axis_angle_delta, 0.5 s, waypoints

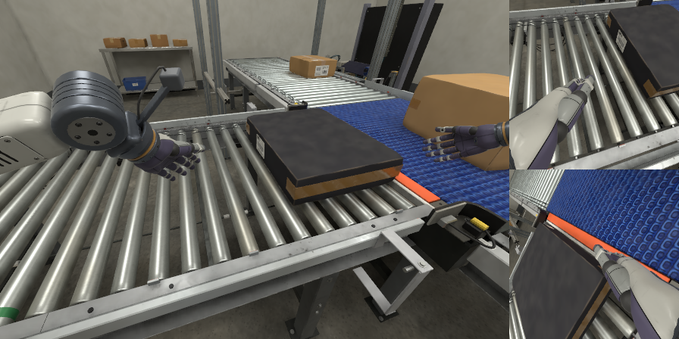R 608 -610 958, 43 85 -31, 62 -53 -58, 28, tips 56 104 74, 26 140 101, 4 153 102, -17 145 98, -40 123 85. L 483 34 977, -15 -58 -80, -94 -18 30, 30, tips 55 -104 74, 27 -144 96, 5 -154 102, -18 -145 98, -40 -123 85. Base. Head -9 35. Camera 137 -14 1244, 81 -13 -57, -16 -99 0

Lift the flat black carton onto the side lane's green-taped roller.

right position: 0.0 0.0 0.0; gripper: 2.8; thumb: 0.0 0.0 0.0; index: 0.0 0.3 -0.4; middle: 0.0 0.0 0.0; ring: 0.0 -0.1 0.0; little: 0.0 0.0 0.0
left position: 12.2 -15.8 0.4; rotation: -0.90 0.08 0.44 34.5; gripper: 3.0; index: 0.0 0.0 0.1; middle: 0.0 0.0 0.0; ring: 0.0 0.0 0.0; little: 0.0 0.0 0.0
base: 0.0 0.0 0.0
